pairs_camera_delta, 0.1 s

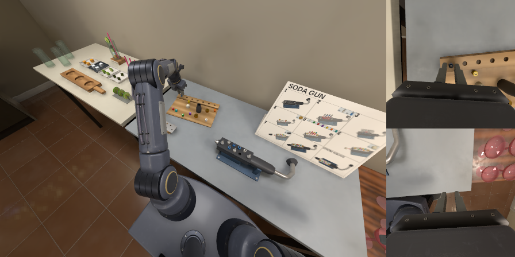R 512 295 326, 0 58 81, 84 44 -32, 20. L -83 -243 877, 16 35 92, 84 44 -32, 19. Base. Head 33 54. Camera 620, 0 -58 -81

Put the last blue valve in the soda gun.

R: position x=+0 y=+0 z=+0 | L: position x=+0 y=+0 z=+0 rotation rx=-0.1 ry=+0.0 rz=+0.0 grip=-19 | base forward=+0 left=+0 turn_left=+0.0
